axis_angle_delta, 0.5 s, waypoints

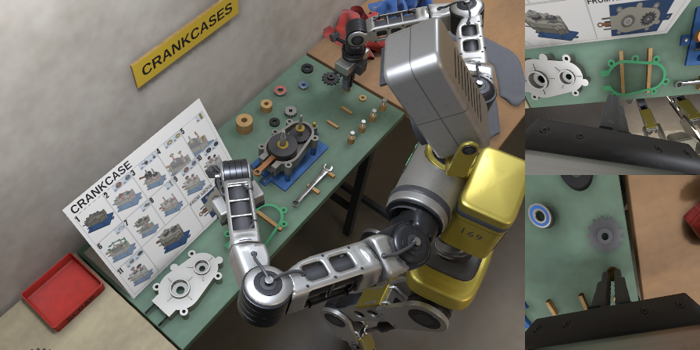R 407 -390 25, 0 0 -100, -19 -98 0, 8. L 408 246 131, 0 0 -100, -49 -87 0, 0. Base. Camera 40 769 1282, 28 -48 -83, -87 -50 0

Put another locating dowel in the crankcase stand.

right position: 1.1 4.0 4.4; rotation: 0.01 -0.11 -0.99 1.7; gripper: 0.0
base: 0.0 0.0 0.0
